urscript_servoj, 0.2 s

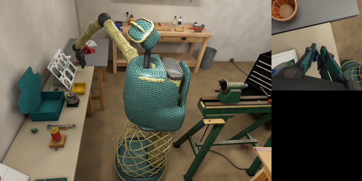R joints 139 39 -18 87 -44 -47 111, 638 -771 88, -14 -24 -96, -87 49 1, 16. Torso joints 616. Base. Camera 239 986 1054, -10 -79 -61, -99 8 6
servoj([2.4294, 0.6802, -0.3174, 1.5133, -0.7681, -0.8178, 1.9427])
rq_move(219)
set_torso([0.616])
set_base([0.000, 0.000, 0.0000])

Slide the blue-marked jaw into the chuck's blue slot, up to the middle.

servoj([2.4562, 0.6202, -0.3129, 1.5915, -0.7551, -0.8092, 2.0159])
rq_move(255)
set_base([0.000, 0.000, -0.0004])
